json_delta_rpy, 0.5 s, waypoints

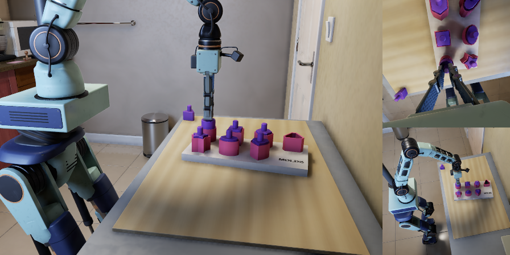R 455 72 976, -1 0 -100, 3 -100 0, 14. Base. Camera 592 -857 1251, -19 93 -33, 98 20 -1

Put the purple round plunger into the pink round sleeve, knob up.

{"arm": {"position": {"x": -0.4, "y": 0.0, "z": -17.7}, "grip": 0.00}, "base": {"forward": -0.1, "left": 0.0, "turn_left": 0.0}}
